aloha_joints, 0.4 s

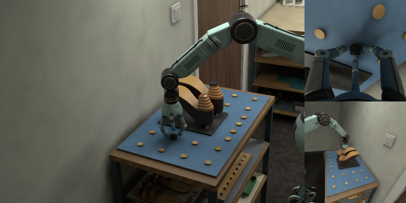R joints -25 54 73 -3 49 31, 552 267 50, 0 0 -100, 100 -6 0, 46, tips 0 -31 147, 26 15 147, -27 15 147. Torso joints 309. Base. Camera -188 1582 1001, 47 -75 -47, -86 -50 -7
[-0.442, 0.939, 1.266, -0.056, 0.856, 0.533, 0.32, 0.000, -0.031, 0.147, 0.026, 0.015, 0.147, -0.027, 0.015, 0.147, 0.309, 0.000, 0.000, 0.000]

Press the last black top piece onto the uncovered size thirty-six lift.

[-0.440, 0.974, 1.260, -0.057, 0.824, 0.528, 0.23, 0.000, -0.023, 0.147, 0.021, 0.012, 0.147, -0.019, 0.011, 0.147, 0.309, 0.000, 0.000, 0.000]
